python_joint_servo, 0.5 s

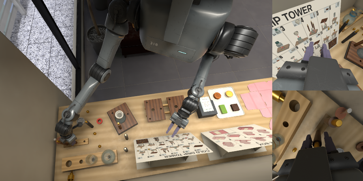R joints 30 11 9 45 -10 -61 12, 619 -407 113, 25 -7 -97, -25 -97 0, 40. L joints -41 -3 -4 124 -8 -30 -10, 358 166 227, 79 -18 -59, -26 -96 -5, 26. Torso joints 617. Base. Camera 586 33 1164, -40 -15 -90, -37 93 0
right.servo_j([0.526, 0.201, 0.150, 0.787, -0.179, -1.073, 0.207])
right.gripper.move(0.040)
left.servo_j([-0.717, -0.052, -0.063, 2.162, -0.145, -0.523, -0.180])
left.gripper.move(0.026)
torso.move(0.617)
base.move(0.000, 0.000, 0.000)

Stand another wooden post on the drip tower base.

right.servo_j([0.516, 0.199, 0.155, 0.819, -0.185, -1.096, 0.210])
right.gripper.move(0.010)
